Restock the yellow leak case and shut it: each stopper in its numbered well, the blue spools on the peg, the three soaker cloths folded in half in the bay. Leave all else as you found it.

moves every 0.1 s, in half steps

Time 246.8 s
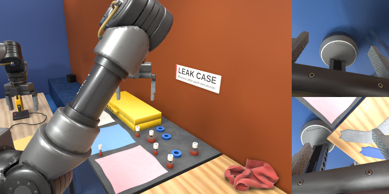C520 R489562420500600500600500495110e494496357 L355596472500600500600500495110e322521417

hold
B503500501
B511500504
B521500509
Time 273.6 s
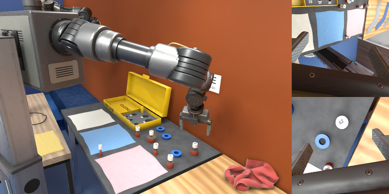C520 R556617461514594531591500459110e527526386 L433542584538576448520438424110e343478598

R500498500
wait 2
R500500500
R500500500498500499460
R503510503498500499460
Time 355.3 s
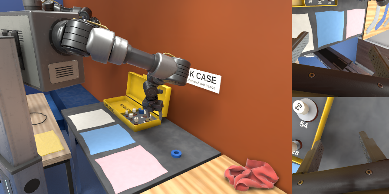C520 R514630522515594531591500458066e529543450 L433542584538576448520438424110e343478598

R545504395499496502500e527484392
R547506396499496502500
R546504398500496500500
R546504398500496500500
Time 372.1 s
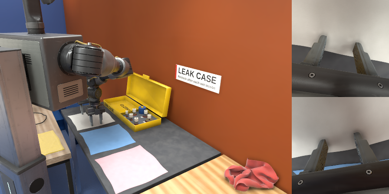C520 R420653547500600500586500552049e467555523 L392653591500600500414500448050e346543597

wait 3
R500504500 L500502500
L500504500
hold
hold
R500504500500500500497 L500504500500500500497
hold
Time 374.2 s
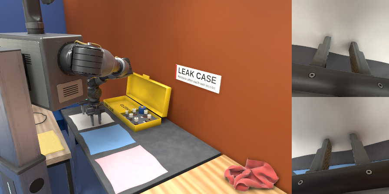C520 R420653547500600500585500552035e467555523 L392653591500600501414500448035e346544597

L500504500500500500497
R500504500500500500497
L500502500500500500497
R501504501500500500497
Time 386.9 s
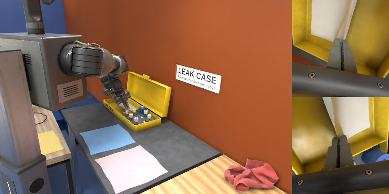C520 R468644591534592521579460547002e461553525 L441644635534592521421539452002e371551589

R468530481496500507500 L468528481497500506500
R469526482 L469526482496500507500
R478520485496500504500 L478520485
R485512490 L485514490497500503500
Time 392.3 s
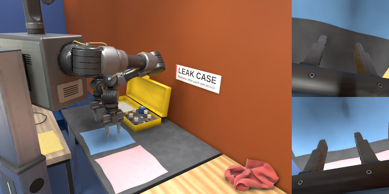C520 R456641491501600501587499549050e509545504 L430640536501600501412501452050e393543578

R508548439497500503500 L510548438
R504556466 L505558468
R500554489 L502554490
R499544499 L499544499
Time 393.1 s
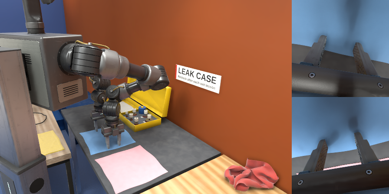C520 R456653485500600500587500549050e513561494 L431653530500600500412500452050e397556571

hold
hold
R500504500500500500497 L500502500500500500497
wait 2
R500504500500500500497 L500502500500500500497
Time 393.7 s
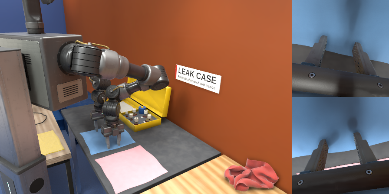C520 R456653485500600500587500549048e513561494 L431653530500600500412500452048e397556571

hold
R501504499500500500497 L500502500500500500497
hold
R501504499500502500497 L500502500500500500497
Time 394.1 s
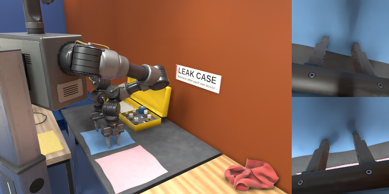C520 R456653484500600500587500549044e513561494 L431653530500600500413500452043e397556571

hold
R500504500500500500497 L500502500500500500497
hold
R501504501500500500497 L500502500500500500497
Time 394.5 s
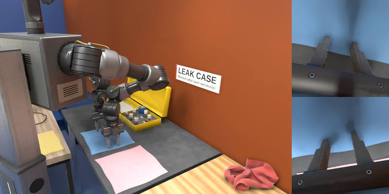C520 R456653484500600500587500549040e513561494 L431653530500600500413500451038e397556571

hold
R501504501500500500497 L500502500500500500497
hold
R500504500500500500497 L500502500500500500497
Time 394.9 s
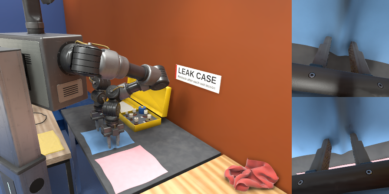C520 R456653484500600500587500549036e513561494 L431653530500600500413500451033e397556571

hold
R500504500500500500497 L500502500500500500497
hold
R500504500500500500497 L500502500500500500497
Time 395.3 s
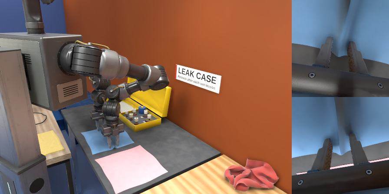C520 R456653484500600500587500549031e513561494 L431653530500600500413500451028e397556571

hold
R500504500500500500497 L500502500500500500497
hold
R501504501500500500497 L501502501500502500497
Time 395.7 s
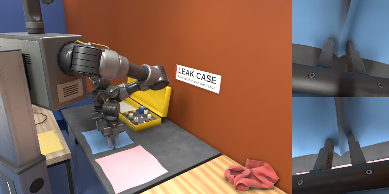C520 R456653484500600500587500549027e513561494 L431653530500600500413500451023e397556571

hold
R503504500500502500497 L500502500500500500497
hold
R500504500500500500497 L500502500500500500497
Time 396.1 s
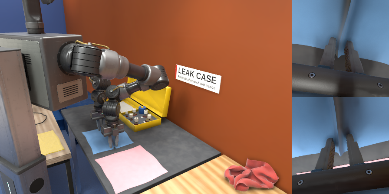C520 R456653484500600500588500548023e513561494 L431653530500600500413500451018e397556571

hold
R500504500500500500497 L500502500500500500497
hold
R501504501500500500497 L501502501499500501497
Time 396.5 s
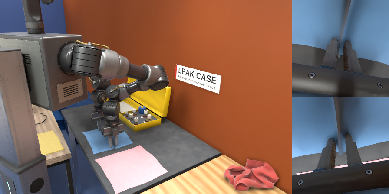C520 R456653484500600500587500549019e513561494 L431653530500600500413500451013e397556571

hold
R500504500500500500497 L501502501500500500497
hold
R500504500500500500497 L500502500500500500497
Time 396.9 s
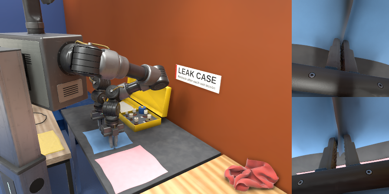C520 R456653484500600500587500549015e513561494 L431653530500600500413500451004e397556571

hold
R503504500500500500497
hold
R501504501500502500497
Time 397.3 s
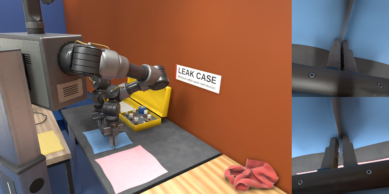C520 R456653484500600500587500549010e513561494 L431653530500600500413500451003e397556571

L499502499500502500507
R500504500500500500497
L500502500500500500507
hold
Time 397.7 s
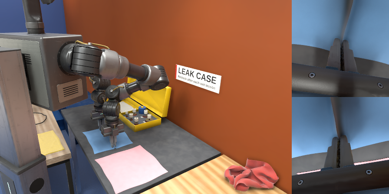C520 R456653484500600499587500549003e513561494 L431653530500600500413500451003e397556571

hold
hold
R501504501500500500507
hold
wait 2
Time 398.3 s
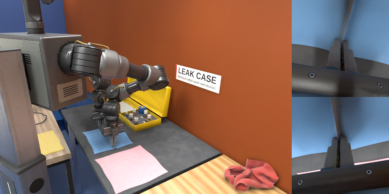C520 R456653484500600499587500549003e513561494 L431653530500600500413500451003e397556571

R501504501503500500492 L500502500500500500492
hold
R501502501 L500500500
R501500501 L500498500
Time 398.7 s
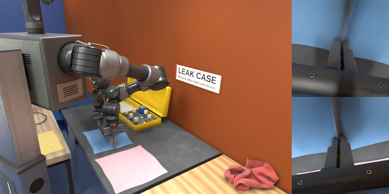C520 R456653484500600500587500549002e513561494 L431653530500600500413500451003e397556571

R501496501 L500494500
R501490501 L500488500
R500482500 L500482500
R500474500 L499474501
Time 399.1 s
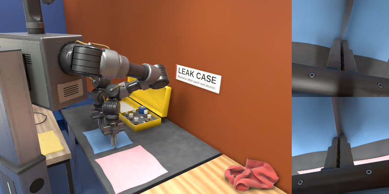C520 R456651485500600501587500548002e513559494 L431651530500600500413500451002e397555572

R498454504 L498454504
R500436511 L498436510
R498424518 L498426518e502422517
R498426524 L497426525e501410518
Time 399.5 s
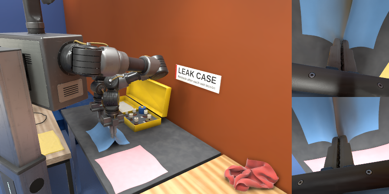C520 R456640486500600501587500549002e512549500 L431640532500600500413500451002e397546574

R494430534 L494428534
R493438542497498500500 L491436539
R490440554 L489440552499498501500
R489448558 L486450558
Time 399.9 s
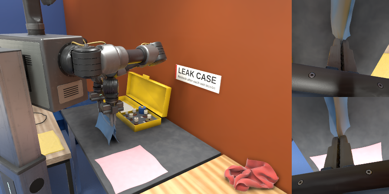C520 R455626496500600500587500549002e509533505 L429625541500600500413500451002e393532580

R487454559500498500500 L486454561500498500500
R487456562e483440511 L486456561501498499500
R489464566503498497500 L486462566503498497500
R488468572504500496500 L486470572503498494500
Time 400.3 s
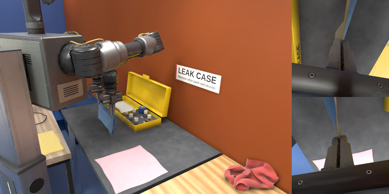C520 R453618509501600501586499550002e506521507 L426617553501600501413501450002e383524586

R487478573503500494500 L486478575503498494500
R488480578504498493500 L487480576504498493500
R488484578504498493500 L487482576504500493500
R488484578506498492500 L487484576506500492500
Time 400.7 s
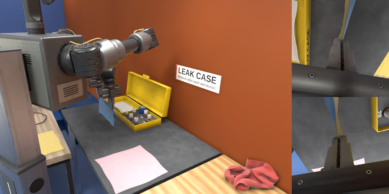C520 R450614524505600503586494551002e500517511 L424613568506600503414506449002e372521591

R488484578506500492500 L487484576506498492500
R490482576506500492500 L487484576506498492500e450484514
R490482576504500493500 L486482577504498493500
R490484576504498493500 L488482578504500493500
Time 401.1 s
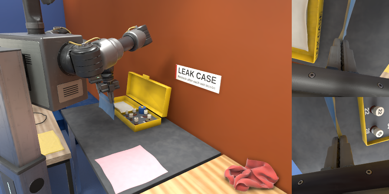C520 R448610539511599506585488551002e492514516 L421610584511599506415512449002e362518594

R491484578504498493500e449478521 L491484578506500492500
R494486578506500492500e442464520 L494486578506500492500
R505488578507500490500e446468516 L502490578507498490500e467508509
R515492577509500489500e456486515 L514492578507498490500
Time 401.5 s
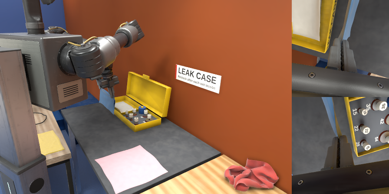C520 R448608554516598509584481551002e481509520 L421608599516598510416519449002e353517596

R525496576509500489500e467498512 L525498576509500489500
R534500576509500489500 L532498574509500489500
R535500577509500489500 L532500574507500487500
R532500574507500487500 L532498574507500487500
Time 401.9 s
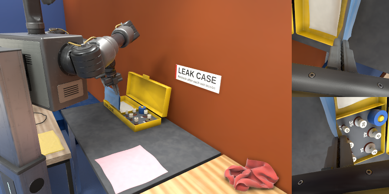C520 R454608570523596514583473549002e475509522 L427607614524596514418528450002e353520597

R531500573507500487500 L531500576507500487500
R531500573507500487500 L532500574509500489500
R539504570509500489500 L537504570509500489500
R547508566509498489500 L548506565509500489500
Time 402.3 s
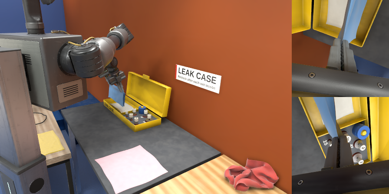C520 R459608582530594518580465548002e467513525 L432608627530594518420535452002e356523596

R557514556507500490500e490544510 L557512556506500489500
R564518547506500489500e501554507 L564516547506500489500
R567522541507500490500e510556504 L566520542507498490500
R568522540507500490500e504556504 L567522538507498490500
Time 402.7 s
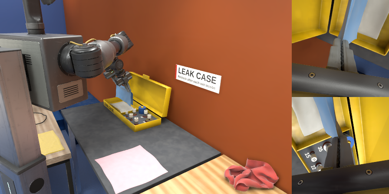C520 R472611594537590522577457547002e467522526 L446611638537590522423543453002e367529594

R566528537506500492500e503560503 L564526535506500492500
R559534532504500493500e494564503 L559534532504500493500
R546538525504500493500e492562500 L548538527504500496500
R535536519e484554501 L535534519504500496500
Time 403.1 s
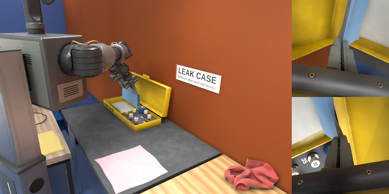C520 R483618600541588525575453545002e466534527 L456618644540588524424547454002e383538586

R521528510 L521526510
R511518506 L511516506
hold
L503502500
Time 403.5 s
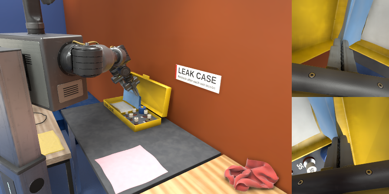C520 R485621601541588525575452545002e463540527 L458621645541588525425548455002e390544581

hold
hold
hold
hold
